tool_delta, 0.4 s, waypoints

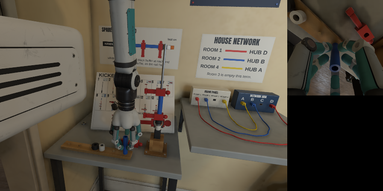R -50 367 509, 0 100 0, 95 0 -33, 27, tips 0 -23 146, 21 -7 146, 13 17 146, -12 17 145, -20 -6 145. Base. Camera 422, 2 31 95, 100 -5 0

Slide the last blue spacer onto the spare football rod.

R500500500500500500501t500501501i498501501m499499501r499500501l499499501 B500500500
